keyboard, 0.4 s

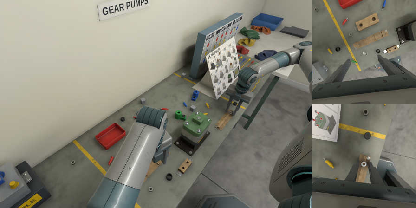R 484 753 744, 0 100 0, 81 0 -59, 36. L 3 606 299, 0 100 0, 83 0 56, 108. Base. Camera 777, 3 69 72, 100 -4 0

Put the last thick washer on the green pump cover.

R> s1 x36
